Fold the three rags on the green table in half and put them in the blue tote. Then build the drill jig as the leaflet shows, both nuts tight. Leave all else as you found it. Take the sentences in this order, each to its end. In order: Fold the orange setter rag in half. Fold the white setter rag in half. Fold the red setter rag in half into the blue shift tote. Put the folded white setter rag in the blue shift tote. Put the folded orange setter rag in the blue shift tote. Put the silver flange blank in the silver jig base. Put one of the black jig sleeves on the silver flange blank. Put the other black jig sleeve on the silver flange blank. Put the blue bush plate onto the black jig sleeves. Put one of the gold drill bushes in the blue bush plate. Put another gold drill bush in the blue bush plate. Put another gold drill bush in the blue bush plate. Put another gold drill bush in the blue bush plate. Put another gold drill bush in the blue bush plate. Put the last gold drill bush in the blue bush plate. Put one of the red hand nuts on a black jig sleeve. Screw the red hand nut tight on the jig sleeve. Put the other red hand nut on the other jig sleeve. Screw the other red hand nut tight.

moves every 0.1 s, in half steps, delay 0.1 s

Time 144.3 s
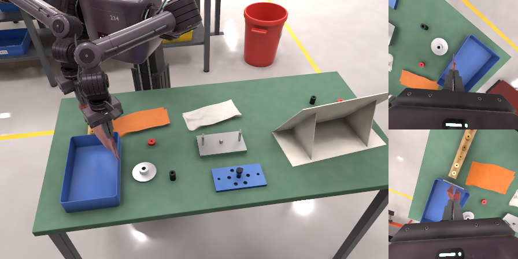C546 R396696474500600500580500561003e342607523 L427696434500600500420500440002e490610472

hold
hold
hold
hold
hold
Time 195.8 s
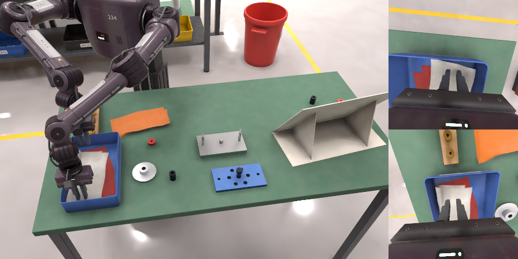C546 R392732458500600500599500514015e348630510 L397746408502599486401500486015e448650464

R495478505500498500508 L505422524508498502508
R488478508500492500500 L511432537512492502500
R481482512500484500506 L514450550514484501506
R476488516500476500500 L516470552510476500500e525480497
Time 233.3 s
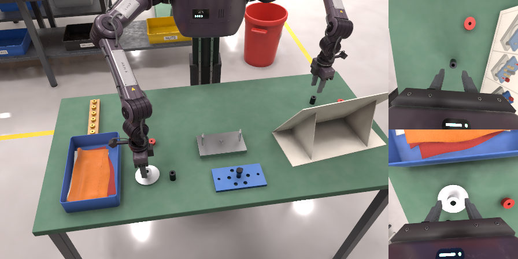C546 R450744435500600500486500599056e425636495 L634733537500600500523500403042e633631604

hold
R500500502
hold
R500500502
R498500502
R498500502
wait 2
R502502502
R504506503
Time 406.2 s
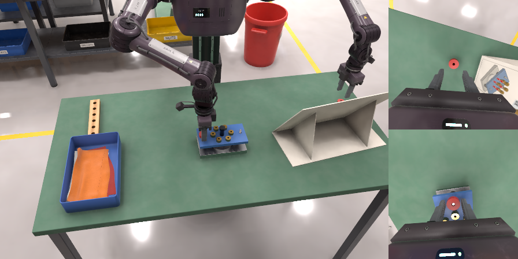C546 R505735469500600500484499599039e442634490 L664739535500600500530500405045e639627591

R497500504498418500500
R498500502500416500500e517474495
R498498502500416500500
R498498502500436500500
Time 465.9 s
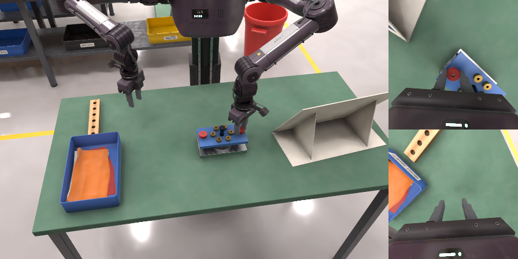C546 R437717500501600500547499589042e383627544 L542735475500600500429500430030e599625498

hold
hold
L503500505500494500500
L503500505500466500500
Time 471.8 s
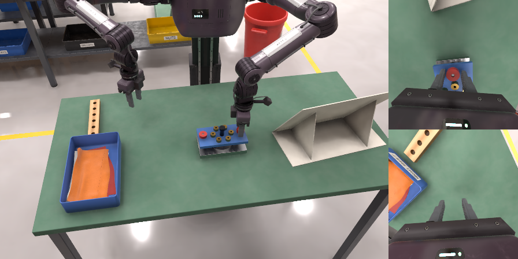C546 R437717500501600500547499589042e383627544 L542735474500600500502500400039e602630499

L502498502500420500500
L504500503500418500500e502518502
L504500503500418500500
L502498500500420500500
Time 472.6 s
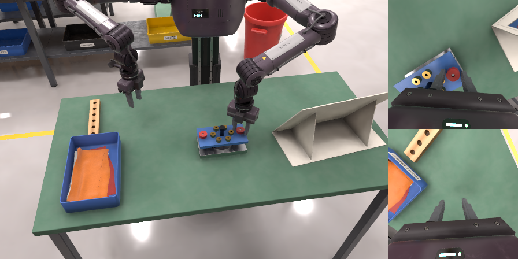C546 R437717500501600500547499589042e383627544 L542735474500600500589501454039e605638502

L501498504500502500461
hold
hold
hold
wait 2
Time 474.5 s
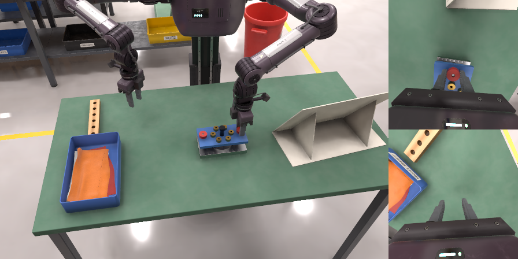C546 R437717500501600500547499589042e383626544 L542735475500600500513500401031e602631500

L502500502500570500500e491480492
L502500502500568502500
L502500502500568500500
L502500502500570500500
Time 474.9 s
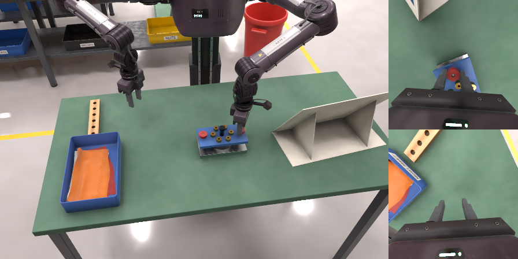C546 R437717500501600500547499589042e383627544 L542735475500600500461500408031e601628499

L502500502502566500500
L502500500502540500500
hold
L502500500500502500500
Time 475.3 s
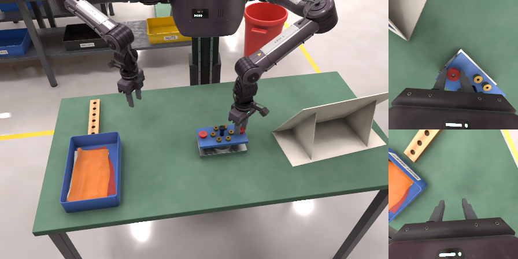C546 R437717500501600500547500589042e383627544 L542735475500600500430500429031e599625498

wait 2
L502500500500498500510
L502500500500498500508
L502500500500500500500
hold
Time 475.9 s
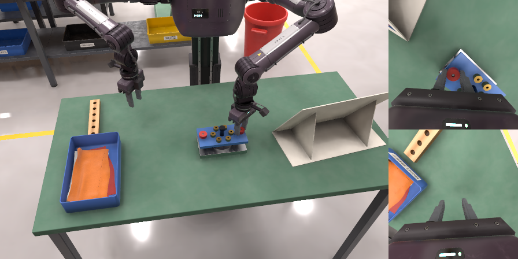C546 R437717500501600500547499589042e383627544 L542735474500600500430500429035e599625498

L501498504500494500500
L501498504500466500500e500506500
L504498503500436500500
L504498503500420500500
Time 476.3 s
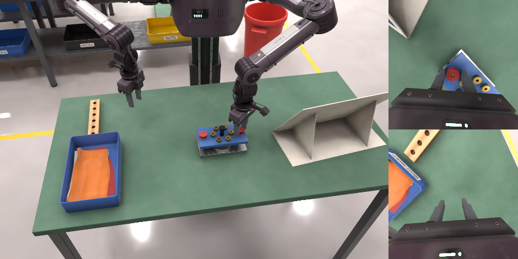C546 R437717500501600500547499589042e383627544 L542735474500600501438500422039e600626498

L502500502500418500500e504518499
L502500502500420500500
L502500502498420500500
L502500502500418498500
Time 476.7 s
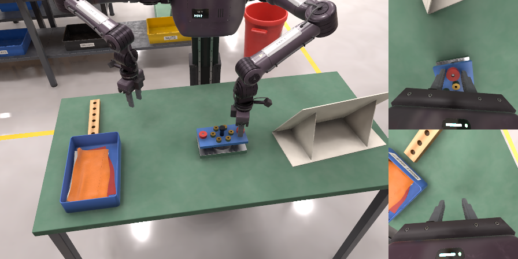C546 R437717500501600500547500589042e383627544 L542735474500600501494501400039e602630499

L502498502500418500500
L502498502500420500500e504514503
L502500502500420500500
L502500502500418500500
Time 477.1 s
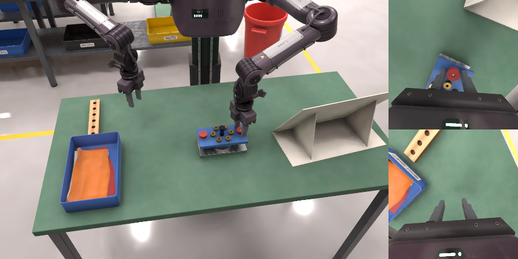C546 R437717500501600500547499589042e383627544 L542735475500600501553500416039e603634500

L502498502500424500500
L502498502500454500500
hold
L502500502500498500500
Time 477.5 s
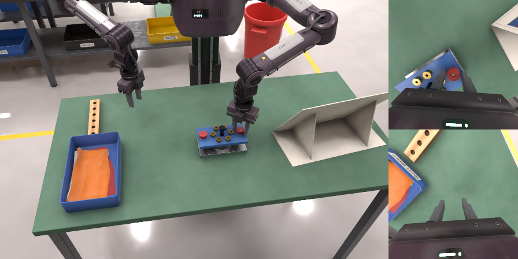C546 R437717500501600500547499589042e383627544 L542735474500600501588500453039e604638501

L502500502500500500461
hold
hold
hold
hold
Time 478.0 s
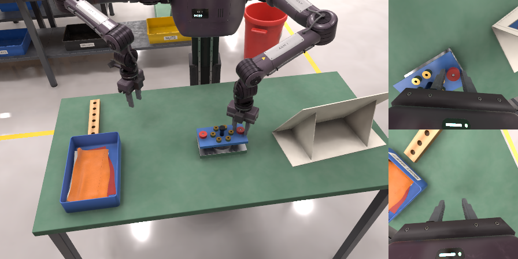C546 R437717500501600500547499589042e383627544 L542735474500600501589500454032e604638501

hold
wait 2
L502498502500530500500e493488494
L502498502500560500500
L502498502500570500500
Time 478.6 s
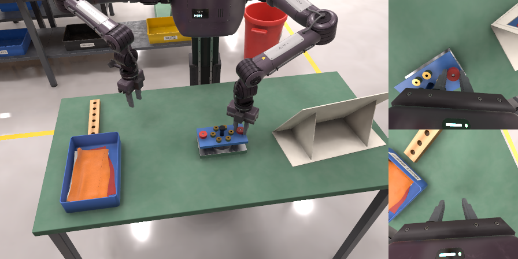C546 R437717500501600500547499589042e383627544 L542735474500600501584500446029e604637501

L502498502500570502500
L502498502500570502500e491482494
L502498502500570500500
L502498502500568500500
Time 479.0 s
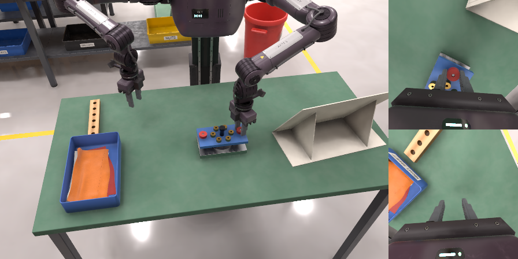C546 R437717500501600500547499589042e383627544 L542735475500600500544500410029e603633500

L502498502500568500500
L502498502500570502500
L502498502500570502500e493480494
L502498500500570500500
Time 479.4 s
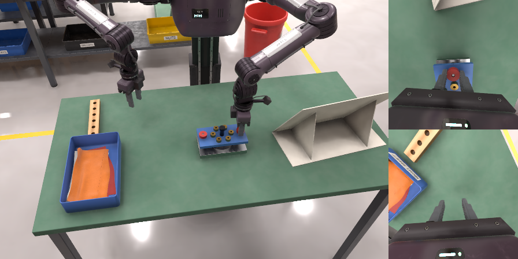C546 R437717500501600500547499589042e383627544 L542735475500600500492500400029e602630499

L502498500500570500500
L502498500500568500500
L502498500500564500500
L502498500500540500500
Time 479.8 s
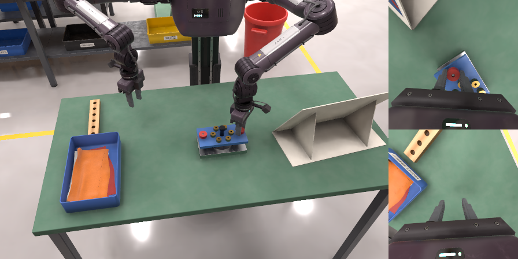C546 R437717500501600500547500589042e383627544 L542735475500600500443500418029e600626499

hold
L502498500500502500500
hold
L502498500500500500510
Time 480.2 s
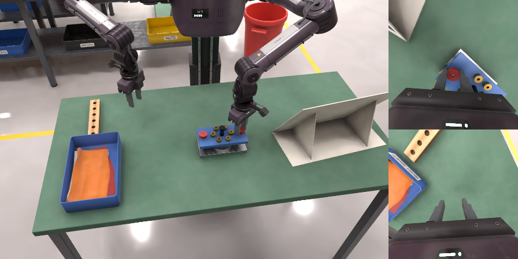C546 R437717500501600500547499589042e383627544 L542735475500600500429500430029e599625498

hold
hold
hold
hold
hold
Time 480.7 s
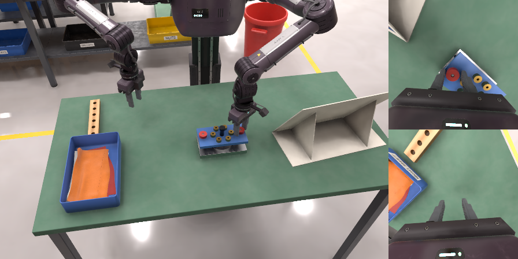C546 R437717500501600500547499589042e383627544 L542735474500600500429500430039e599625498

L503500505500494500500
L503500505500464500500e502506500
L502498502500434500500
L502498502500422500500
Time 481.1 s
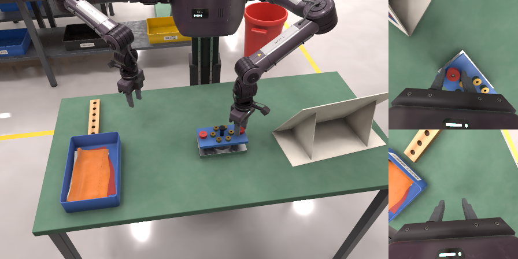C546 R437717500501600500547499589042e383627544 L542735475500600500443501418039e600626498

L502500502500418500500e506520501
L502500502500418500500
L502500502500420500500
L502500502498420500500
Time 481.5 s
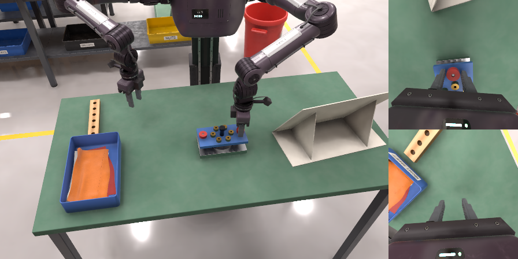C546 R437717500501600500547499589042e383627544 L542735475500600501502501400039e602630499

L502500502498418500500e504516503
L502498502500418500500
L502498500500420500500
L504500503500420500500
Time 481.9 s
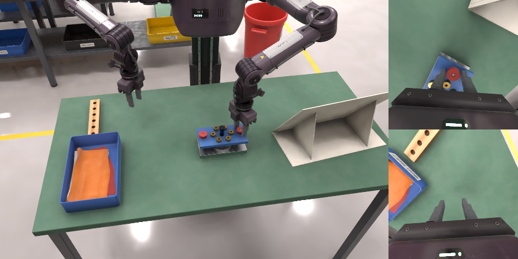C546 R437717500501600500547499589042e383627544 L542735474500600500560500420039e603634500

L502498502500424500500e502514502
L502498502500454500500
L502498502500484500500
L502500502
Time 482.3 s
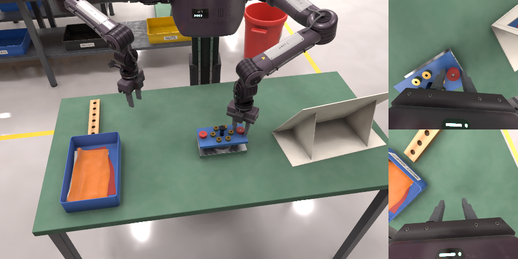C546 R437717500501600500547499589042e383627544 L542735474500600500588500453039e604637501

L502500502500502500461
hold
hold
hold
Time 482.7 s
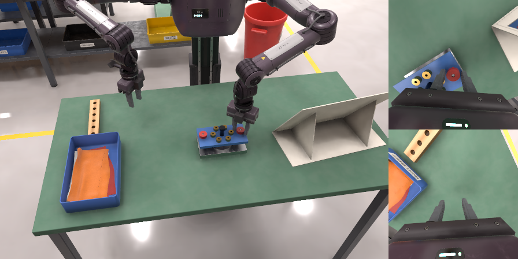C546 R437717500501600500547499589042e383627544 L542735474500600501588500453036e604637501

hold
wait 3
L502498502500528500500
L502498502500558500500
L502498502500570502500
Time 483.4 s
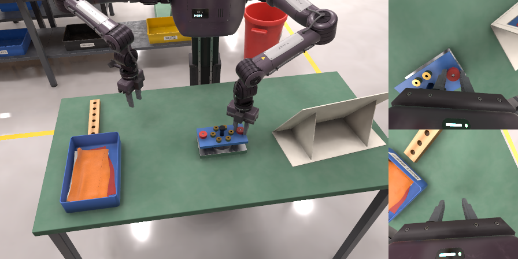C546 R437717500501600500547499589042e383627544 L542735475500600501584500445031e604637501

L502498502500570502500e493482494
L502498502500570500500
L502498502500568500500
L502498502500568500500
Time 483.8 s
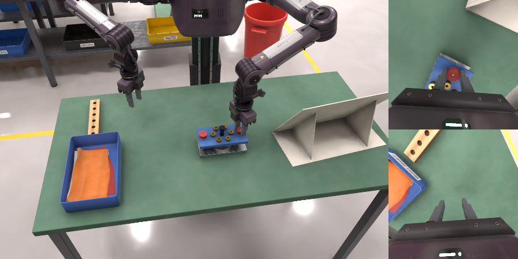C546 R437717500501600500547499589042e383627544 L542735475500600500544500410031e603634500

L502498502500570500500e489480494
L502498502502570500500
L502498502502570500500
L502498502502570502500
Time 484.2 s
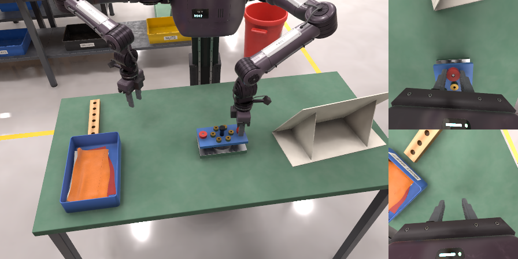C546 R437717500501600500547499589042e383627544 L542735475500600500493500400031e601630499

L502498502502566502500
L502498500500548500500
L502498500500532500500e489490496
L502498500500524500500
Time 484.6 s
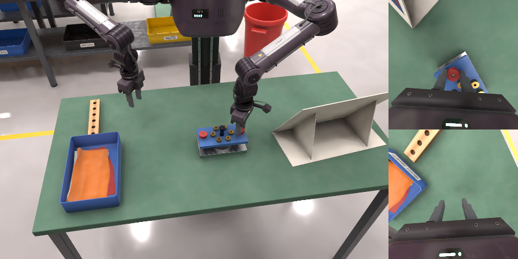C546 R437717500501600500547499589042e383627544 L542735475500600500448500414031e601627499

L502498500500522500500
L502498500500522500500
L502498500500522500500
L502498500500514500500
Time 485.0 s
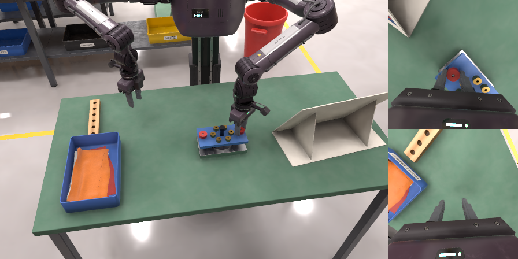C546 R437717500501600500547499589042e383627544 L542735475500600500434500425031e600626498

hold
hold
L502498500500500500510
L502498500500500500508
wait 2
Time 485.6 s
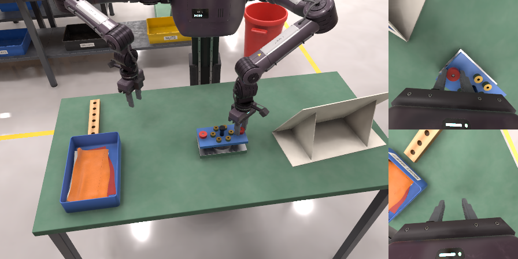C546 R437717500501600500547499589042e383627544 L542735475500600500429500430031e600625498

hold
hold
L503500505500494500500
L503500505500464500500
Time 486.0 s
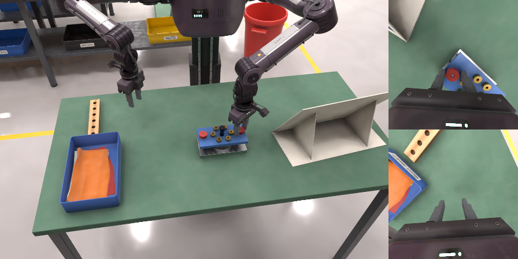C546 R437717500501600500547499589042e383627544 L542735474500600500429500429039e599625498

Re501498496 L502498502500434500500e502514500
L502498502500422500500
L502500502500420500500
L502500502500420500500
